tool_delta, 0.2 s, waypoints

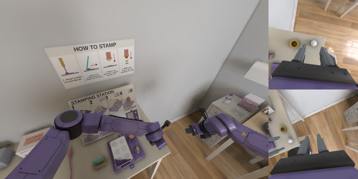R 325 547 309, -9 91 40, 98 0 22, 27. L 150 611 271, 33 93 17, 44 1 -90, 47. Base. Camera 1465, 0 62 78, 100 0 0

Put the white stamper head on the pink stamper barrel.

R500499500 L499502507500500500500 B500500500
